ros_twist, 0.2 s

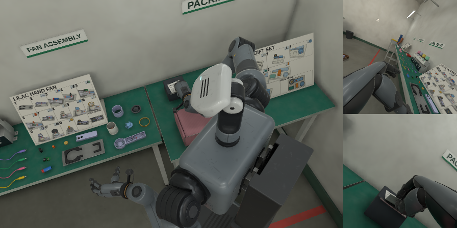R 545 -351 865, 48 -32 -82, 68 -45 58, 0, tips 17 42 122, 24 56 123, 6 58 123, -14 43 57. L 466 253 953, 83 -34 -44, -39 -92 -1, 96, tips 17 13 122, 29 -106 123, 6 -107 125, -18 -107 121. Base. Camera -116 352 2004, 42 -40 -81, -78 -62 -10

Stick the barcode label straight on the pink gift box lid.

right_twist: {linear: {x: -0.056, y: 0.039, z: 0.105}, angular: {x: 0.00, y: 0.00, z: 0.00}}
right_gripper: {position: 0.000}
right_thumb: {thumb_x: 0.000, thumb_y: 0.000, thumb_z: 0.000}
right_index: {index_x: 0.000, index_y: 0.000, index_z: 0.000}
right_middle: {middle_x: 0.000, middle_y: 0.000, middle_z: 0.000}
right_ring: {ring_x: 0.000, ring_y: 0.000, ring_z: 0.000}
left_twist: {linear: {x: 0.000, y: 0.000, z: 0.000}, angular: {x: 0.00, y: 0.00, z: 0.00}}
left_gripper: {position: 0.096}
left_thumb: {thumb_x: 0.000, thumb_y: 0.000, thumb_z: 0.000}
left_index: {index_x: 0.000, index_y: 0.000, index_z: 0.000}
left_middle: {middle_x: 0.000, middle_y: 0.000, middle_z: 0.000}
left_ring: {ring_x: 0.000, ring_y: 0.000, ring_z: 0.000}
cmd_vel: {linear: {x: 0.000, y: 0.000}, angular: {z: 0.00}}
